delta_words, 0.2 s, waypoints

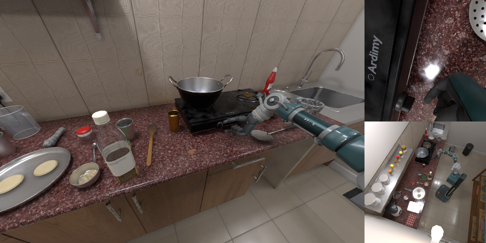R 223 375 487, -94 30 15, 31 94 12, 33, tips 15 14 125, 15 80 125, 6 44 75, -10 40 66, -21 39 59. Base. Head 2 35. Camera 1294, 0 58 82, 100 0 0

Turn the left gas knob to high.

R left 4 down 14 away 13 tipaway 0 close 1t500500500m500500500r499500500l500500500 B500500500
